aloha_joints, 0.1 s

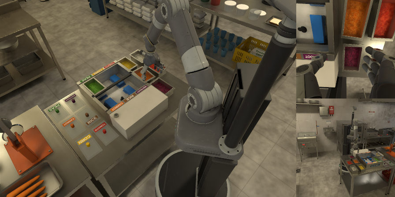R joints 54 41 0 103 -9 40 60, 394 -442 972, 3 -1 -100, -57 -82 -1, 112, tips 0 -69 176, 30 67 178, 0 67 178, -30 67 178. Torso joints 891. Base. Camera 144 606 1929, 18 -64 -75, -98 -21 -5
[0.939, 0.715, 0.007, 1.796, -0.159, 0.703, 1.045, 0.74, 0.000, -0.069, 0.176, 0.030, 0.067, 0.178, 0.000, 0.067, 0.178, -0.030, 0.067, 0.178, 0.891, 0.000, 0.000, 0.000]

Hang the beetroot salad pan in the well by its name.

[1.001, 0.728, -0.016, 1.853, -0.157, 0.640, 0.989, 0.73, 0.000, -0.069, 0.176, 0.030, 0.068, 0.178, 0.000, 0.067, 0.178, -0.030, 0.068, 0.178, 0.890, 0.000, 0.000, 0.000]
